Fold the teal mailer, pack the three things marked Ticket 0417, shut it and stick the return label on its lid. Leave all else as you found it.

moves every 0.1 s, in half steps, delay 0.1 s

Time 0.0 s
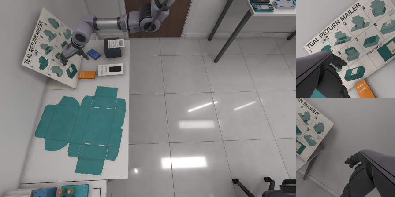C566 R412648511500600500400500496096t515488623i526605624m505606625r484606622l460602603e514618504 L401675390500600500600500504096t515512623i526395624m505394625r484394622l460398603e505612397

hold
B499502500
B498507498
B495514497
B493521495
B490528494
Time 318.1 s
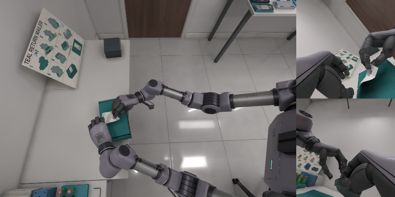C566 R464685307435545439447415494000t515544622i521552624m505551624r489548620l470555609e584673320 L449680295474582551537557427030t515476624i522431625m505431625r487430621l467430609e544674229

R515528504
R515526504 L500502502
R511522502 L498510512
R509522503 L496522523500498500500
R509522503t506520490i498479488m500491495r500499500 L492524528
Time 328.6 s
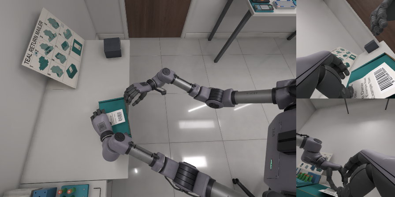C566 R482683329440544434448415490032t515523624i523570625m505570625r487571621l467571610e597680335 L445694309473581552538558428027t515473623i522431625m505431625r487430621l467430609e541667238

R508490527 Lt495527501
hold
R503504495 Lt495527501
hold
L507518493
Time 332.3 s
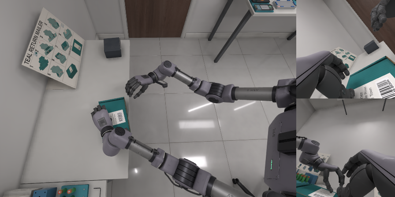C566 R484681335440544434448415491032t515523624i523570625m505570625r487571621l467571610e597679338 L445693314473582551538558427029t515475624i522431625m505431625r487430621l467430609e540663241

L502526500
Lt499506502
Lt498509502
Lt497512503
L504510501t497514503
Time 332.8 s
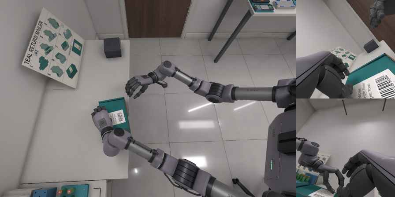C566 R484681335440544433448415491032t515523624i523570625m505570625r487571621l467571610e597679338 L445695314473582551538558428021t517467622i522431625m505431625r487430621l467430609e540662241

L504498501t497516503
L506486497t497517503
L506478489t498516502
L508482476
L510488462t500502500
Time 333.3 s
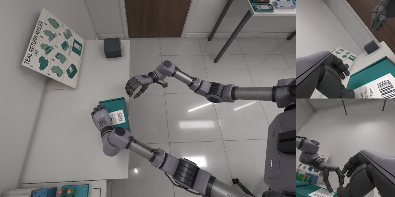C566 R484681335440544433448415490032t515523624i523570625m505570625r487571621l467571610e597679338 L446691313473582551538557427038t513484626i522431625m505431625r487430621l467430609e542665240

L511500458t501493499
L510508460t502491499
L507514470
L504518485
L502522498t500498500
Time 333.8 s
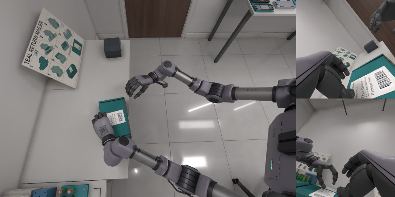C566 R484681335440544433448415490032t515523624i523570625m505570625r487571621l467571610e597679338 L448692303473582551538557427031t515477625i522431625m505431625r487430621l467430609e545672234

L500524500
L502526500
L502522502t499506501
Lt498510502
Lt498513503
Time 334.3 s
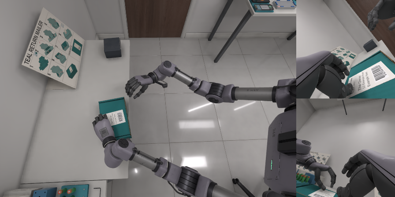C566 R484681334440544433448415491032t515523624i523570625m505570625r487571621l467571610e597679338 L448695303473582551538558427020t517466622i522431625m505431625r487430621l467430609e545672234

Lt497515503
Lt497517503
Lt497519503
Lt497520503
Lt497521503
L504512501t497522503
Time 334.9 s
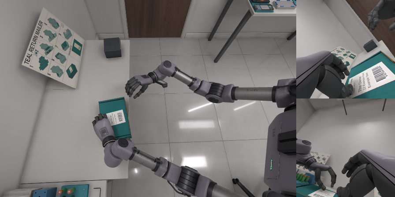C566 R483681335440544434448415490032t515523624i523570625m505570625r487571621l467571610e597679338 L448694303473582551538558428023t516469623i522431625m505431625r487430621l467430609e545672234

L504500501t497523502
L506490499t497524502
L512484498t497522501
L523486502
L536492508t499508500
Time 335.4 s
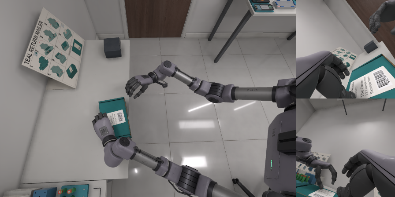C566 R484681335440544433448415491032t515523624i523570625m505570625r487571621l467571610e597679338 L450691303473582551538557427044t513490625i522431625m505431625r487430621l467430609e546674235

L547498513t501500500
L549500512t502489500
L549500512t502485499
L549500512t502487499
L545504513t501492499
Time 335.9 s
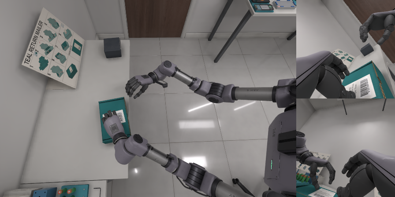C566 R484681335440544433448415490032t515523624i523570625m505570625r487571621l467571610e597679338 L463690307473582551538557427033t515479625i522431625m505431625r487430621l467430609e557682238

L534510511
L521516505
L509520503
L502524500
L500524500
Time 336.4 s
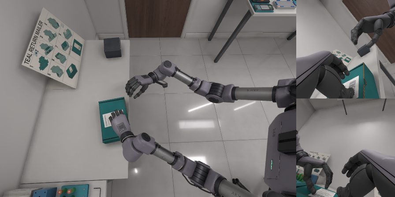C566 R484681335440544433448415490032t515523624i523570625m505570625r487571621l467571610e597679338 L468694308473582551538558428028t515474624i522431625m505431625r487430621l467430609e562685239

L500522500
L502518502t499506501
L502516502t498509502
Lt498511503
L501508504t498513503
L501494504t498515503
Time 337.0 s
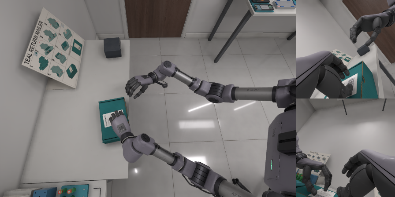C566 R484681335440544433448415491032t515523624i523570625m505570625r487571621l467571610e597679338 L468695308473582551538558428022t516468622i522431625m505431625r487430621l467430609e563685239

L501484506t498516503
L500476510t498515502
L495478519
L490486536t501498500
L487496547t501492499
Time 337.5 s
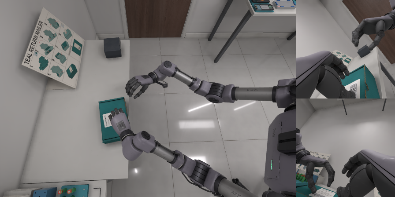C566 R484681335440544434448415491032t515523624i523570625m505570625r487571621l467571610e597679338 L467691311473582551538557427039t513485626i522431625m505431625r487430621l467430609e561682242

L489506544t501492499
L492514528t501495499
L496520513
L498522502
L500526500
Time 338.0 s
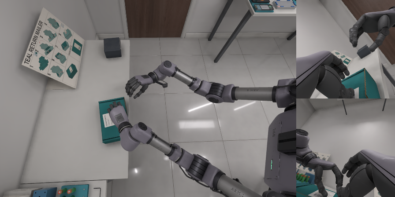C566 R484681335440544434448415491032t515523624i523570625m505570625r487571621l467571610e597679338 L465694319473582551538557427030t515476624i522431625m505431625r487430621l467430609e559678246

L502524500
L502520500
Lt498508502
Lt498511503
L502514502t498513503
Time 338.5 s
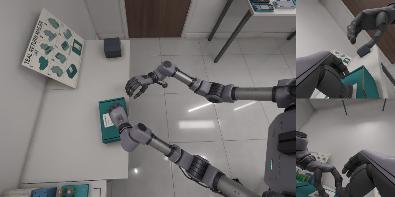C566 R484681335440544433448415491032t515523624i523570625m505570625r487571621l467571610e597679338 L465695319473582551538558428022t516468623i522431625m505431625r487430621l467430609e559679245

Lt497514503
Lt497516503
Lt497517503
Lt497518503
R503498506t500497500i500504500m500504500r500504500l499504500 L504510501t497522502i500497500m500497500r500498500l499497500
R502494514t500493500i501507500m500507500r499507500l498507500 L504496499t497527501i501494500m500494500r499494500l499494500
R502490522t500490500i501510500m500510500r499510500l498509500 L504478497t497533500i501491501m500491500r499491500l498491500
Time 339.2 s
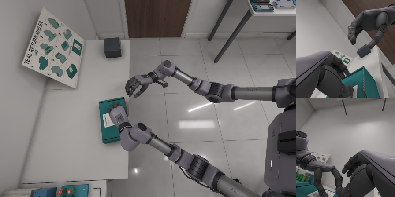C566 R484680336440544434448415490039t515520624i523574625m505574625r487574622l466575610e597679339 L465694319473582551538558428033t515476624i523428625m505428625r487427621l466427609e559678246

R502490522t500489500i501510500m500511500r499510500l498509500 L507464493t498534497i501490500m500489500r499490500l498492500
R502488522t500489500i501511500m500511500r499511500l498510500 L511456482t499529495i501489500m500489500r499490500l498490500
R502488524t500489500i501511500m500511500r499511500 L517448465500502500500t501511498i501489500m500489500r499489500l498490500
R502488524t500490500i501510500m500510500r499510500l499506499 L522448450t502496501i501489500m500489500r499489500l498491499
R500488522t500493500l499506498 L527448441t502490503i501492500m500491500r499491500l499494498
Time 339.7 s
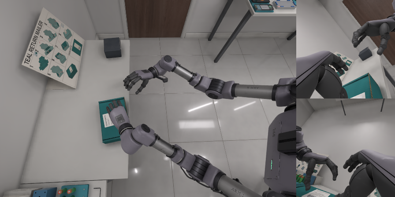C566 R484677343440544434448415490073t515503624i525591625m505591625r485591622l463589609e596676344 L468682312473582551537558427083t514509622i524411626m505411626r485410621l463411609e561681244

R502490522 L533452438t501492502m500495500l499496499
R502490524 L538456433r500498500
R500488524 L544464432
R500488524 L551472427t500499500
R502488524 L556476422
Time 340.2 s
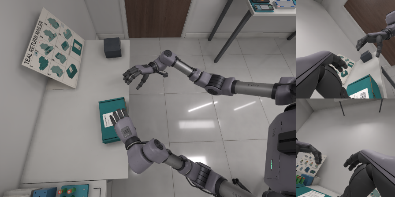C566 R484674349440544433448415490080t515499624i525594625m505594625r485594622l462594607e595672348 L479671295473582551537558427080t515501624i525406626m505406626r485405621l462407607e565688235

R502488524 L560480419
R502490522 L558482422
R500488524 L560480419
R499492520 L548484436
R500496510 L525492468
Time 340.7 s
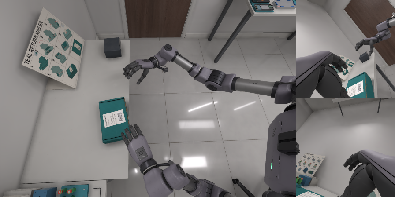C566 R484671355440544433448415491080t515499624i525594625m505594625r485594622l462594607e594667352 L494666275473582551537557427080t515501624i525406626m505406626r485405621l462407607e571695216

L507498493
hold
hold
hold
hold
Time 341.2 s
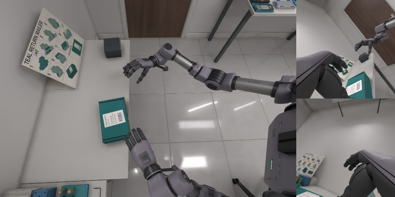C566 R484671355440544433448415491080t515499624i525594625m505594625r485594622l462594607e594667352 L495666274474582551537557427080t515501624i525406626m505406626r485405621l462407607e571696214

R496498501 L498500498
L496500499
hold
hold
hold
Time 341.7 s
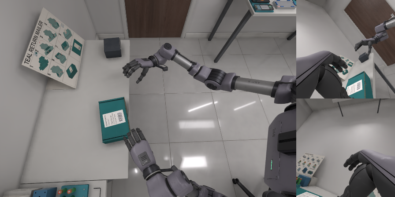C566 R484671355440544434448415490080t515499624i525594625m505594625r485594622l462594607e594667352 L494665274474582551537557427080t515501624i525406626m505406626r485405621l462407607e570695213

hold
hold
hold
hold
hold
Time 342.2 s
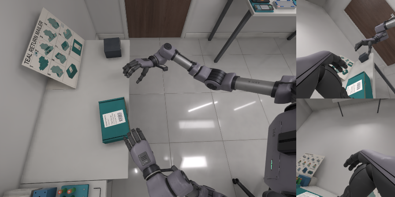C566 R484671355440544434448415490080t515499624i525594625m505594625r485594622l462594607e594667352 L494666274474582551537557427080t515501624i525406626m505406626r485405621l462407607e570695213

hold
hold
hold
hold
hold
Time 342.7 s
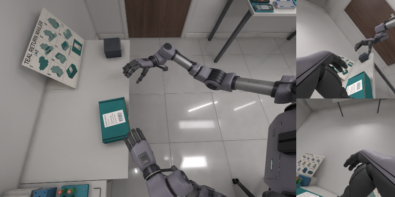C566 R484671355440544434448415490080t515499624i525594625m505594625r485594622l462594607e594667352 L494666274474582551537557427080t515501624i525406626m505406626r485405621l462407607e570696213

done
